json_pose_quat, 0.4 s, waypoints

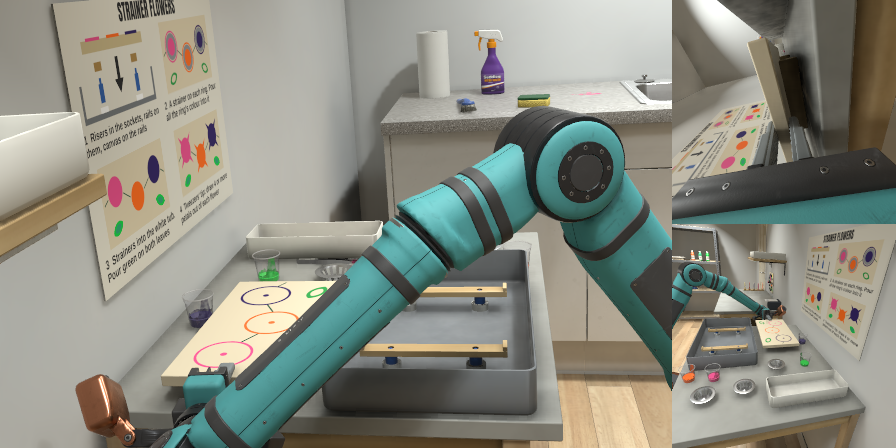R 817 76 40, 0 -100 0, 0 0 -100, 17. Camera 543 1062 550, 10 -95 -29, -99 -8 -8
{"arm": {"position": [0.817, 0.076, 0.040], "rotation": [0.002, -0.001, -0.708, 0.706], "gripper": 0.017}}

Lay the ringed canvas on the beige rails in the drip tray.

{"arm": {"position": [0.795, 0.075, 0.087], "rotation": [0.002, 0.000, -0.709, 0.706], "gripper": 0.000}}
